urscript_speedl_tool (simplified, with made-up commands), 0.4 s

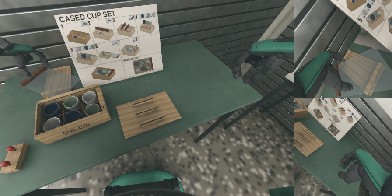R 295 253 267, 0 100 0, -51 0 86, 13, tips 15 33 124, 24 61 125, 6 61 126, -10 40 66, -21 39 59. L -464 354 405, -4 100 -2, -14 -3 -99, 74, tips 15 -1 125, 24 -88 126, 6 -93 125, -10 -40 66, -21 -39 60. Base. Camera 1256, 1 81 59, 100 -2 0

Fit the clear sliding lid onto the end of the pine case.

right: speedl(in_tool([0.000, 0.000, 0.000, 0.00, 0.00, 0.00]), a=5)
right: rq_move(221)
right: set_thumb([0.000, 0.000, 0.000])
right: set_index([0.000, 0.000, 0.000])
right: set_middle([0.000, 0.000, 0.000])
right: set_ring([0.000, 0.000, 0.000])
right: set_little([0.000, 0.000, 0.000])
left: speedl(in_tool([-0.046, -0.010, -0.014, -0.03, 0.07, -0.71]), a=5)
left: rq_move(111)
left: set_thumb([0.000, -0.012, 0.000])
left: set_index([0.000, 0.007, 0.000])
left: set_middle([0.000, 0.019, 0.000])
left: set_ring([0.000, 0.000, 0.000])
left: set_little([0.000, 0.000, 0.000])
set_base([0.000, 0.000, 0.000])
